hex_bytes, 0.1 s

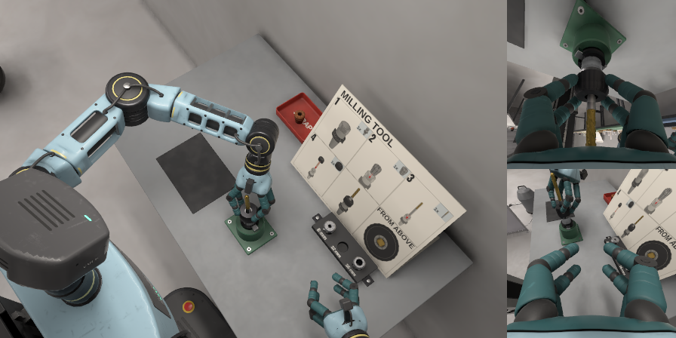R 124 988 204, -26 50 83, 95 0 30, 33, tips 18 -25 131, 19 24 131, -19 25 131, -19 -25 131. L -49 1053 413, -18 88 -44, 93 0 -37, 34, tips 19 25 131, 19 -26 131, -19 -23 130, -19 22 130. Base. Camera 1189, -3 89 45, 100 4 0

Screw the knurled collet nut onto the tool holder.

800800800800800800B2F8008008008008008008008008008008008007F580380691A7ED9E8D29800800800800800800800800800800800800800800800
